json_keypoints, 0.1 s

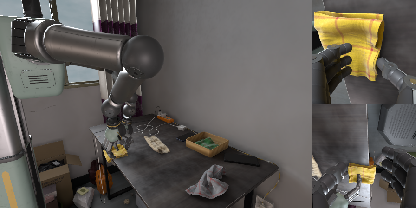R 310 -129 864, 13 29 -95, -98 -11 -17, 60, tips 0 -39 145, 23 38 147, 0 38 147, -23 37 147. L 373 79 764, -27 2 -96, 96 -8 -27, 42, tips 0 31 145, 23 -28 146, 0 -29 147, -23 -28 147. Base. Camera 147 -872 1255, 43 87 -23, 89 -45 -4
{"right": {"points": [293.6, -164.1, 977.9, 348.6, -124.9, 871.1, 270.7, -133.7, 857.4], "thumb": [0.0, -39.4, 145.1], "index": [23.0, 37.5, 146.6], "middle": [0.0, 37.9, 146.7], "ring": [-23.0, 37.4, 146.6]}, "left": {"points": [405.9, 76.8, 879.9, 402.5, 76.5, 756.0, 343.4, 81.6, 773.0], "thumb": [0.0, 30.8, 144.7], "index": [23.0, -28.3, 146.4], "middle": [0.0, -28.6, 146.6], "ring": [-23.0, -28.4, 146.7]}, "base": [0.0, 0.0, 0.000]}

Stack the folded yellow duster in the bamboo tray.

{"right": {"points": [293.6, -164.2, 977.9, 349.0, -124.9, 871.1, 270.5, -133.7, 857.3], "thumb": [0.0, -39.9, 145.1], "index": [23.0, 37.9, 146.6], "middle": [0.0, 38.2, 146.8], "ring": [-23.0, 37.6, 146.6]}, "left": {"points": [406.1, 76.4, 888.4, 408.5, 75.4, 764.3, 346.7, 80.7, 779.4], "thumb": [0.0, 31.2, 144.8], "index": [23.0, -29.6, 146.4], "middle": [0.0, -30.1, 146.5], "ring": [-23.0, -29.9, 146.8]}}
